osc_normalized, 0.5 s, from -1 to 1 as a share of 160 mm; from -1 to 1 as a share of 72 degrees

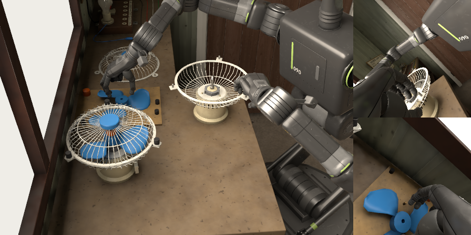R 632 -309 883, 0 0 -100, 91 -42 0, 58, tips 15 10 125, 24 83 126, 6 84 125, -10 40 66, -22 39 59. L 365 39 987, -9 -50 -86, 35 79 -50, 25, tips 15 -27 125, 21 -67 125, 5 -66 126, -12 -68 121, -27 -69 109. Base. Camera 997 760 1698, -37 -67 -64, -87 48 -1

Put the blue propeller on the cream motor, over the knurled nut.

[0.001, 0.001, -0.072, 0.000, 0.000, 0.000, -0.22, 0.000, 0.000, 0.000, 0.000, 0.000, 0.000, 0.000, 0.000, 0.000, 0.000, 0.000, 0.000, 0.000, 0.000, 0.000, 0.000, 0.000, 0.000, 0.000, 0.000, 0.000, 0.48, 0.000, 0.000, 0.000, 0.000, 0.000, 0.000, 0.000, 0.000, 0.000, 0.000, 0.000, 0.000, 0.000, 0.000, 0.000, 0.000, 0.000, 0.000]
